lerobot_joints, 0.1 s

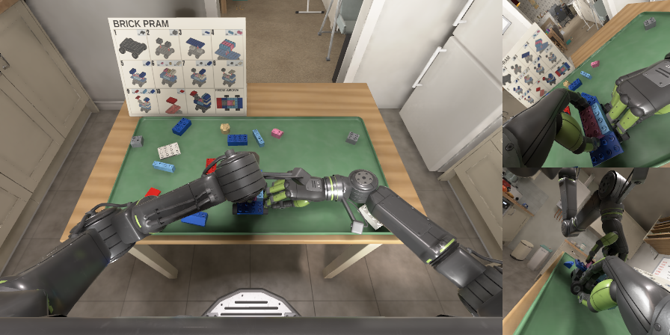R joints 18 39 -41 92 126 -57 -93, 369 -55 33, 0 70 -72, 1 72 70, 12, tips 15 33 124, 24 61 125, 6 60 125, -10 40 66, -21 39 60. L joints 38 13 -63 120 8 -109 66, 395 2 88, -1 1 -100, -100 0 1, 57, tips 15 -9 125, 24 -81 126, 6 -82 125, -10 -43 56, -22 -42 51. Torso joints 457. Base. Head 0 55. Camera 94 -1 595, 57 0 -82, 0 -100 0
{"right_j1.pos": 17.6, "right_j2.pos": 38.9, "right_j3.pos": -40.8, "right_j4.pos": 92.0, "right_j5.pos": 125.5, "right_j6.pos": -56.5, "right_j7.pos": -93.4, "right_grip.pos": 12, "right_thumb_x.pos": 15.1, "right_thumb_y.pos": 33.4, "right_thumb_z.pos": 124.2, "right_index_x.pos": 23.9, "right_index_y.pos": 60.8, "right_index_z.pos": 125.1, "right_middle_x.pos": 6.1, "right_middle_y.pos": 59.8, "right_middle_z.pos": 125.1, "right_ring_x.pos": -9.6, "right_ring_y.pos": 39.9, "right_ring_z.pos": 66.0, "right_little_x.pos": -21.3, "right_little_y.pos": 39.2, "right_little_z.pos": 59.5, "left_j1.pos": 38.4, "left_j2.pos": 13.4, "left_j3.pos": -63.3, "left_j4.pos": 119.9, "left_j5.pos": 7.7, "left_j6.pos": -108.8, "left_j7.pos": 66.0, "left_grip.pos": 60, "left_thumb_x.pos": 14.6, "left_thumb_y.pos": -9.1, "left_thumb_z.pos": 124.8, "left_index_x.pos": 23.5, "left_index_y.pos": -81.4, "left_index_z.pos": 125.6, "left_middle_x.pos": 6.1, "left_middle_y.pos": -81.6, "left_middle_z.pos": 125.3, "left_ring_x.pos": -10.4, "left_ring_y.pos": -43.0, "left_ring_z.pos": 55.6, "left_little_x.pos": -21.9, "left_little_y.pos": -41.8, "left_little_z.pos": 50.9, "t1.pos": 456.9, "forward.pos": 0.0, "left.pos": 0.0, "turn_left.pos": 0.0, "pan.pos": 0.0, "tilt.pos": 55.1}

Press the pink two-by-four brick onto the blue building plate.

{"right_j1.pos": 17.6, "right_j2.pos": 38.9, "right_j3.pos": -40.9, "right_j4.pos": 91.9, "right_j5.pos": 125.3, "right_j6.pos": -56.5, "right_j7.pos": -93.5, "right_grip.pos": 11, "right_thumb_x.pos": 14.6, "right_thumb_y.pos": 32.9, "right_thumb_z.pos": 124.9, "right_index_x.pos": 23.5, "right_index_y.pos": 56.4, "right_index_z.pos": 123.9, "right_middle_x.pos": 6.1, "right_middle_y.pos": 60.1, "right_middle_z.pos": 125.4, "right_ring_x.pos": -9.7, "right_ring_y.pos": 40.0, "right_ring_z.pos": 65.9, "right_little_x.pos": -21.0, "right_little_y.pos": 39.3, "right_little_z.pos": 59.5, "left_j1.pos": 38.1, "left_j2.pos": 13.6, "left_j3.pos": -63.4, "left_j4.pos": 119.7, "left_j5.pos": 7.6, "left_j6.pos": -108.3, "left_j7.pos": 66.0, "left_grip.pos": 44, "left_thumb_x.pos": 16.4, "left_thumb_y.pos": -44.1, "left_thumb_z.pos": 117.8, "left_index_x.pos": 21.7, "left_index_y.pos": -62.2, "left_index_z.pos": 122.8, "left_middle_x.pos": 5.4, "left_middle_y.pos": -63.3, "left_middle_z.pos": 120.3, "left_ring_x.pos": -10.1, "left_ring_y.pos": -42.4, "left_ring_z.pos": 55.7, "left_little_x.pos": -21.5, "left_little_y.pos": -41.7, "left_little_z.pos": 50.8, "t1.pos": 456.8, "forward.pos": 0.0, "left.pos": 0.1, "turn_left.pos": 0.0, "pan.pos": 0.1, "tilt.pos": 55.0}
